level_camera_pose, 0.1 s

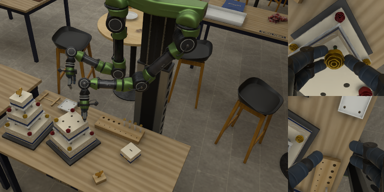R -414 1259 1509, 0 100 0, 4 0 100, 38, tips 0 -28 145, 12 27 147, -12 27 147. L -285 1300 1241, -7 100 2, 18 3 -98, 22, tips 0 19 145, 12 -20 146, -12 -19 147. Base. Camera 2293, 5 66 75, 100 -7 0
R397815627500600500504500600038t500500500i500500500m500500500 L429825560493600502518503402022t500500500i500500500m500500500 B500500500

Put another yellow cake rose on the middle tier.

L429827560493600502518503402006t500496499i500505499m500503499
